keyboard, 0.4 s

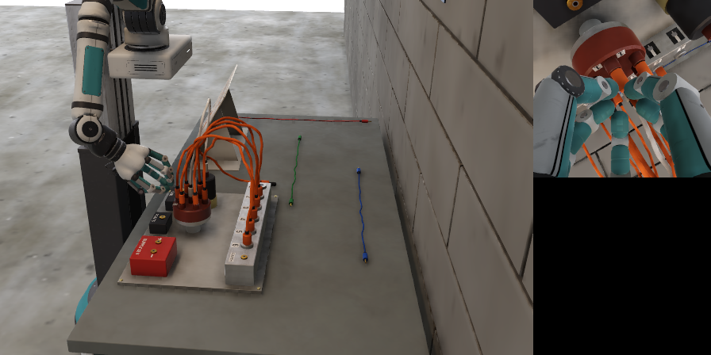R -267 688 1423, 72 67 18, 67 -74 8, 24, tips 0 -19 144, 16 -5 146, 15 15 144, -13 14 144, -15 -4 146. Base. Camera 832, 0 42 91, 100 0 0

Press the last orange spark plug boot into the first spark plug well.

> a16 r14 s4 z7 thumb 0 -3 2 index 4 -1 1 middle -1 3 2 ring 0 3 2 little -5 -2 1
